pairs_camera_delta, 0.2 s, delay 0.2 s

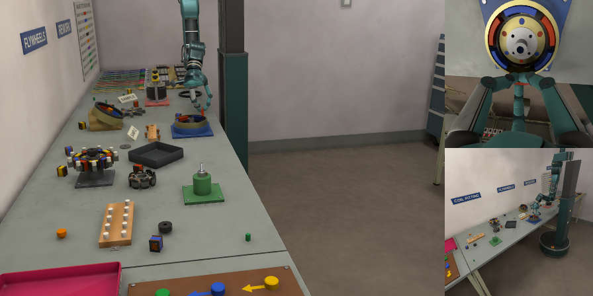R -90 -163 1749, 18 95 25, 37 -30 88, 4, tips 0 -7 152, 6 3 152, -14 8 152. Base. Camera 1321, -2 -94 -34

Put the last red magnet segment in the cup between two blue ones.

position x=+1 y=+10 z=+3 rotation rx=-0.4 ry=-0.1 rz=+0.2 grip=-4 thumb thumb_x=+0 thumb_y=+7 thumb_z=-3 index index_x=-11 index_y=-6 index_z=-7 middle middle_x=+10 middle_y=-6 middle_z=-5 | base forward=+0 left=+0 turn_left=+0.0
